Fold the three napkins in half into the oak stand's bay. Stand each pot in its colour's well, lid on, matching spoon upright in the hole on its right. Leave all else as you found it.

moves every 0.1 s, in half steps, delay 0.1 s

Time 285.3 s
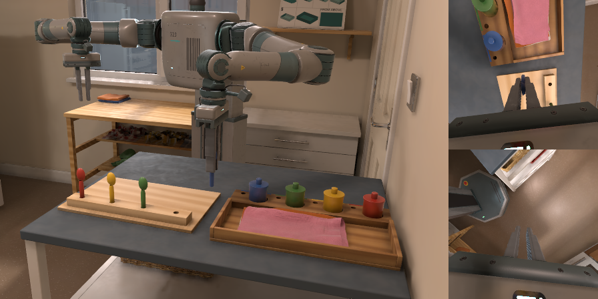C518 R368583651500600499411500454016e314523716 L497598511500600500474499404011e569533559

L581516569502496500500
L574522562
L564532551
L553538542
L538532528
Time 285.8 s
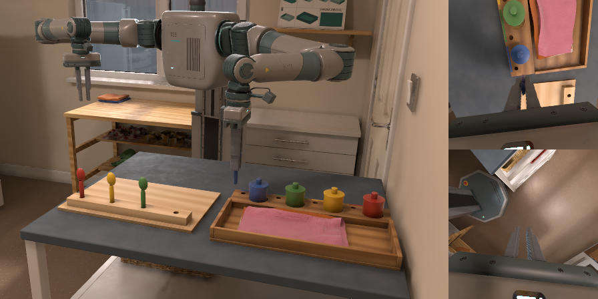C518 R368583651500600500411500454016e314523716 L514602524500600500476500403011e587531570

hold
hold
hold
hold
L502502504
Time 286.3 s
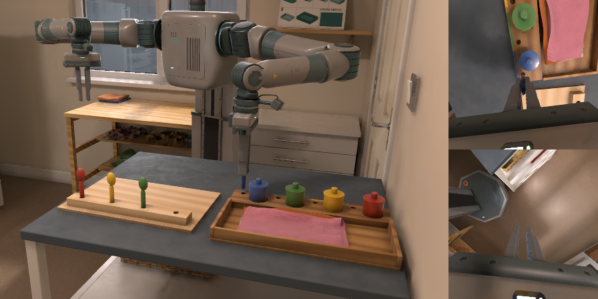C518 R368583651500600500411500454016e314523716 L517606527500600500476500403011e589531572

L502508502
L502514502
L502516502
L500516502
L500516502
